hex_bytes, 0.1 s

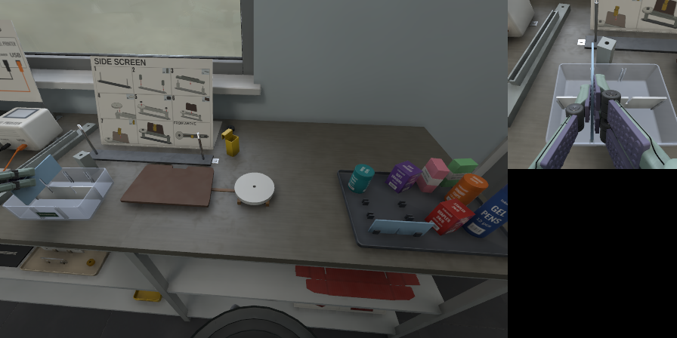R -562 391 376, 1 62 79, 100 0 -1, 2. Base. Head 0 44. Camera 510, 0 69 72, 100 0 0

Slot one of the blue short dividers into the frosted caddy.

7D67FC818800800800FFF800800800800800
